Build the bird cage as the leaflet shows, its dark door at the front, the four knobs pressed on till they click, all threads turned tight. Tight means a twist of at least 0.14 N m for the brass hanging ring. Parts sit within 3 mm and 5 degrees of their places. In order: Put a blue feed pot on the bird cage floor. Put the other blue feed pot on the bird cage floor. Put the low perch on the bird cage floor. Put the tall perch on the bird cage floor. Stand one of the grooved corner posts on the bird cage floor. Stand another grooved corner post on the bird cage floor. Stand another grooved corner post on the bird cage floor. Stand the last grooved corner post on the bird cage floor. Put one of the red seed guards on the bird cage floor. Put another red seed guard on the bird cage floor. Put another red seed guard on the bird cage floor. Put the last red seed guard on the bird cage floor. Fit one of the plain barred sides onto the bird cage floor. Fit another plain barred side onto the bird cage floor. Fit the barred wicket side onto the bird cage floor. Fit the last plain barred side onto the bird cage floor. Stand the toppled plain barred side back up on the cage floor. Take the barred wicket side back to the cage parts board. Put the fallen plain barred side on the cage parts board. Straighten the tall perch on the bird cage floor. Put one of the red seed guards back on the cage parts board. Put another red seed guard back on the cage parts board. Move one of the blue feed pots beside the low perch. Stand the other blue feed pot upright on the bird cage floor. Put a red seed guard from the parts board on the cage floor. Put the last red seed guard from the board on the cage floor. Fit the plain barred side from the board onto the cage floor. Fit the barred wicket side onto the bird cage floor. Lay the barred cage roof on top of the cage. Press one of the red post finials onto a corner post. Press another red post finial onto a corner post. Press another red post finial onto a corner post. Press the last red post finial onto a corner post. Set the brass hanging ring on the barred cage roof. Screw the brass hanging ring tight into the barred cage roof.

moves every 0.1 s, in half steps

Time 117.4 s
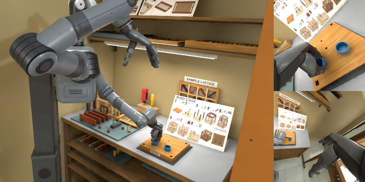C517 R503538470500600500598500521096t517487622i529606623m506607625r482607621e431524397 L537677563487599495439488422031t517477623i526430625m506430624r486457556e453610596

L498502499
L501502496
L502500497
L504500498
L503500502
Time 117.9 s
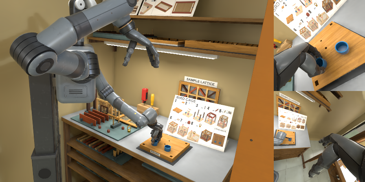C517 R503538470500600500598500521096t517487622i529606623m506607625r482607621e431524397 L537678563487599495439488422031t517477623i526430625m506430624r486457556e453610596

L502500504
L498500503
L497502500
L498506499
L500508497
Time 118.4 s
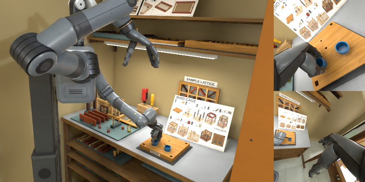C517 R503538470500600500598500521096t517487622i529606623m506607625r482607621e431524397 L537678563488599495439488422031t517477623i526430625m506430624r486457556e453610596

hold
L500506500
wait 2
L500502500498500499500
L499498502
L499492502
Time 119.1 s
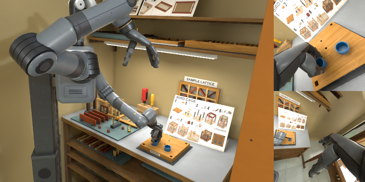C517 R503538469500600500598500521096t517487622i529606623m506607625r482607621e431524397 L537678563488599495439489422031t517477623i526430625m506430624r486457556e453610596

L500490500498500499500
hold
hold
hold
L499500502
hold
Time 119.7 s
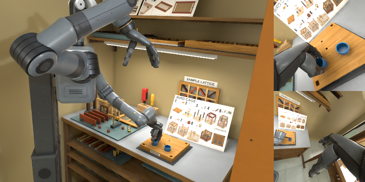C517 R503538469500600500598500521096t517487622i529606623m506607625r482607621e431524397 L537676563489599494439488422031t517477623i526430625m506430624r486457556e452610597

hold
Lt503468490i499518494m500517494
hold
hold
L501504498503500500500
L500506497504500501500
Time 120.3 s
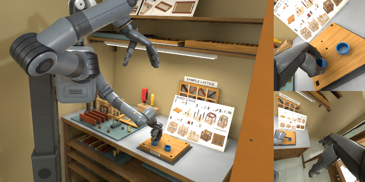C517 R503538470500600500598500521096t517487622i529606623m506607625r482607621e431524397 L537677563489599495439489422031t516478624i526431624m506431624r486457556e452610597

L497504498
L497502498
L500502497
L502502497
L504500498
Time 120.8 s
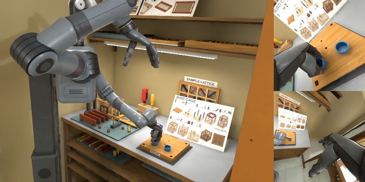C517 R503538470500600500598500521096t517487622i529606623m506607625r482607621e431524397 L537678563488599496439490421031t516478624i526431624m506431624r486457556e453610596

L504500501
L502500504
L498500503
L494500501t505467489i499517495
L496502499
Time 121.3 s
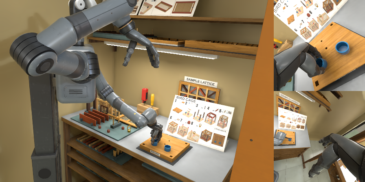C517 R503538469500600500598500521096t517487622i529606623m506607625r482607621e431524397 L536678563488599496439490421031t516478624i526431624m506431624r486457556e453610596

L498506499
L501508498
hold
L500506500
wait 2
Lt502483496i499509498m500508497
Lt499500500i500501500m500501500
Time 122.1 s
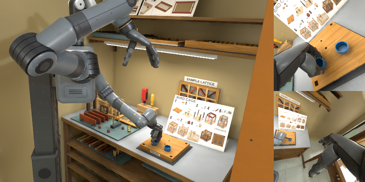C517 R503538469500600500598500521096t517487622i529606623m506607625r482607621e431524397 L537678563488599496439490421032t517479624i526431624m506430624r486457556e453610595

Lt500501500i500499500m500499500
Lt500501500i500498500m500498500
Lt500501500i500498500m500498500
Lt500502500i500497500m500498500
Lt501508500i501491500m500492500r500501504
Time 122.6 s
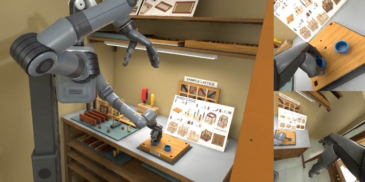C517 R503538469500600500598500521096t517487622i529606623m506607625r482607621e431524397 L537679563488599496439490421038t516482624i526428624m506427624r486457556e453610595

Lt501507500i501488500m500492500r500501505
Lt500504500i501488500r500501505
Li501491500r500501505
L502492501t500499500r500501505
L502474501r500501504
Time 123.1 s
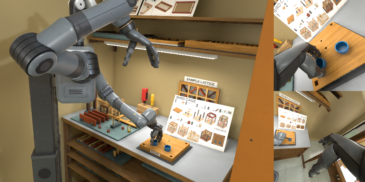C517 R503538469500600500598500521096t517487622i529606623m506607625r482607621e431524397 L537677563488599496439490421054t517487624i527414624m506420624r487459565e453610596

L500462500i500503500
L498462499i499506500r500500501
L498474499e506494509
L500488500
hold
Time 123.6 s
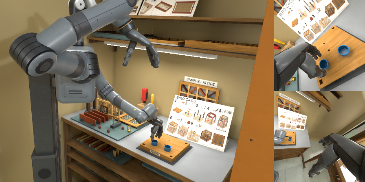C517 R503538469500600500598500521096t517487622i529606623m506607625r482607621e431524397 L536670563488599496439490421051t517487624i527419624m506420624r487460566e453609598

L502500501
hold
L499488502t500495500i499505500m500505500
L498468503t500489500i499511500m500511500
L494448515501500498500t500489500i499511500m500511500
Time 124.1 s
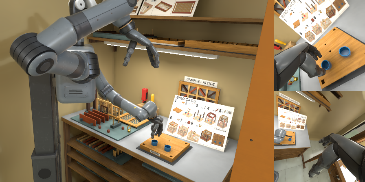C517 R503538469500600500598500521096t517487622i529606623m506607625r482607621e431524397 L536666564489599496439490421037t517480624i526427625m506427624r487460566e453609599

L486434532t500493499i500503500m500503500
L477432551503502500500t500501500i500501500m500501500
L472438569504504498500t500501500e463480560
L466450579504506495500t501489498i499507499m500507499r500500499e451474566
L462460584504506495500t500498500i500502500m500502500r500500501e442472564
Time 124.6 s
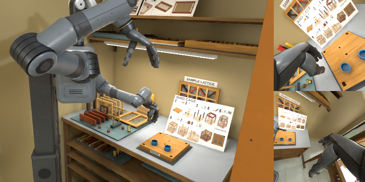C517 R503538470500600500598500521096t517487622i529606623m506607625r482607621e431524397 L529649581492600499436494423023t517472623i525433624m506433624r487460566e444605612

L460466585504508495500t500494499i500503499m500503499r500500499e433468563
L457472585504510495500t499503501i500499501m500499501r500500501e426460560
L451480586504510495500e420450558
L448486586505512494500t500503501e412440554
L446492587505514494500e409430549
